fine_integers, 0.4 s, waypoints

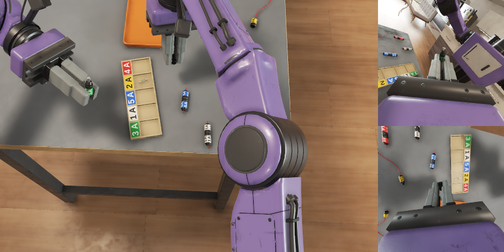R 616 -185 77, -29 12 -95, -16 97 17, 11. L 513 -34 158, -71 -69 -12, -67 62 41, 11. Camera 200 -170 769, 36 -4 -93, -11 -99 0
61567,-18481,7745,2646,-28391,-2082,1146,51261,-3440,15845,9589,-13965,2579,1077

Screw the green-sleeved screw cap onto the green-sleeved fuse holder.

58727,-13791,17188,9999,-26608,-12046,17,51300,-3508,15872,9529,-13972,2543,0
